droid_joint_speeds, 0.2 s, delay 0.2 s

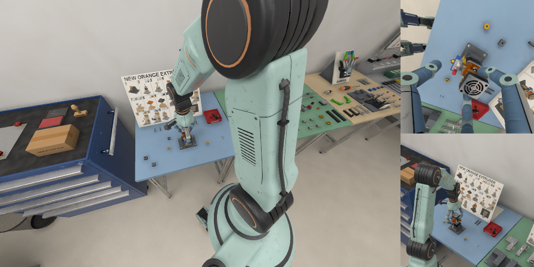R joints 5 12 122 1 39 19, 383 -33 128, 0 0 -100, 91 -41 0, 63, tips 0 -60 147, 26 15 147, -25 15 147. Torso joints 287. Base. Camera 28 164 678, 45 -36 -82, -63 -77 0

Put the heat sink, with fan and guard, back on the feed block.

[0.00, 0.03, 0.01, 0.00, -0.04, 0.00, 0.66, 0.000, 0.000, 0.000, 0.000, 0.000, 0.000, 0.000, 0.000, 0.000, 0.000, 0.000, 0.000, 0.00]
